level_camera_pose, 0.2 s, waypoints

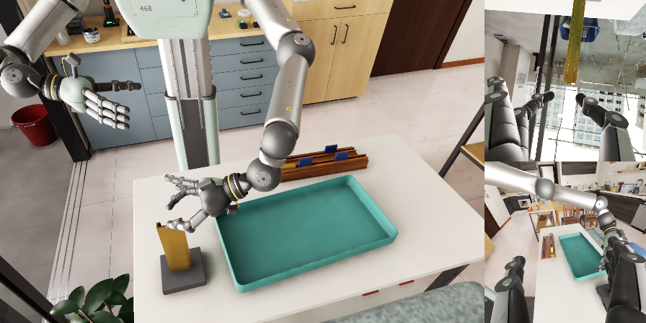R -278 403 642, 96 26 6, 7 -2 -100, 126, tips 0 -75 145, 23 74 147, 0 74 147, -23 74 147. L -161 572 426, -89 43 -14, 17 5 -98, 32, tips 0 26 145, 23 -95 135, 0 -24 146, -23 -94 136. Camera 843, 0 69 73, 100 0 0
R431601410596526506507498400126t500500500i500500500m500500500r500500500 L460643357411543486517505402032t500500500i500500500m500500500r500500500

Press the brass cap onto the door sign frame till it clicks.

L466641363412546487518505402034t500501500i500493494m500499500r500492493
